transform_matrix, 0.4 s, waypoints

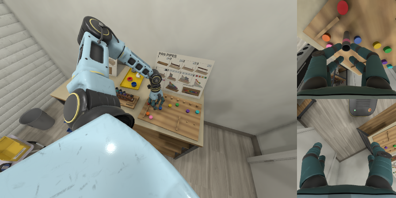R 365 -263 406, 0 0 -100, 0 100 0, 112, tips 19 -66 131, 19 66 131, -19 66 131, -19 -66 131. L 375 325 88, -2 -21 -98, 99 -11 0, 17, tips 19 16 132, 19 -17 132, -19 -15 131, -19 15 131. Base. Head 52 53. Camera 98 59 658, 37 48 -80, 79 -61 0
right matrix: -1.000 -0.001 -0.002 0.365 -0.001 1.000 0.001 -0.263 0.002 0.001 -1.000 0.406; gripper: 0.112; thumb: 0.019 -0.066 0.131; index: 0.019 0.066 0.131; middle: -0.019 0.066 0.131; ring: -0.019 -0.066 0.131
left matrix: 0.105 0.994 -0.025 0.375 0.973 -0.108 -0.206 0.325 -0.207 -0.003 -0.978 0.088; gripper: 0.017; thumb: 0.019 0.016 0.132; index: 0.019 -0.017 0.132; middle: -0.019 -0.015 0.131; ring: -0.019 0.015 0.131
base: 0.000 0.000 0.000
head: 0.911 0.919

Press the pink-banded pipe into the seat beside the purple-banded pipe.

left matrix: 0.104 0.994 -0.024 0.376 0.973 -0.107 -0.207 0.325 -0.208 -0.002 -0.978 0.092; gripper: 0.000; thumb: 0.019 -0.001 0.124; index: 0.019 0.011 0.118; middle: -0.019 0.010 0.120; ring: -0.019 -0.009 0.119
head: 0.910 0.920
